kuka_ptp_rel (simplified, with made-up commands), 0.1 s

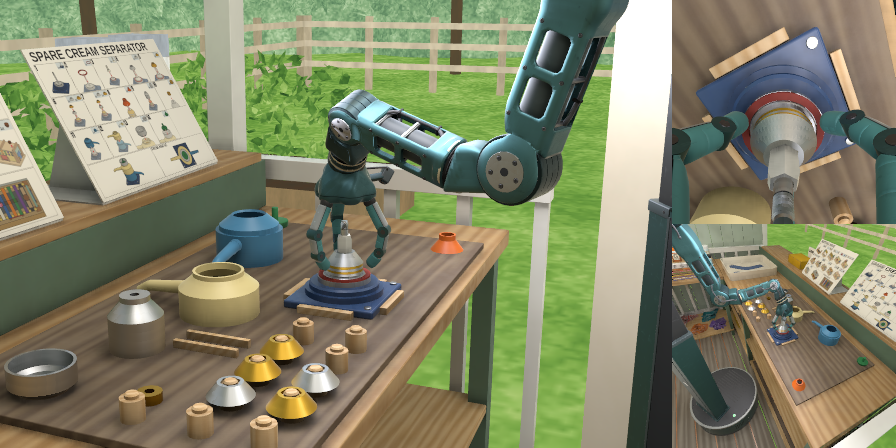R joints 45 10 97 -26 -76 -139, 333 -320 86, 0 1 -100, -6 100 1, 70, tips 0 -43 153, 38 22 153, -37 22 152. Torso joints 811. Base. Camera 546 991 491, -14 -96 -26, -99 15 0

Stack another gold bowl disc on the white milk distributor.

PTP_REL {A1 -1.13, A2 0.22, A3 2.17, A4 0.56, A5 -1.83, A6 -1.68}
GRIP(70.9)
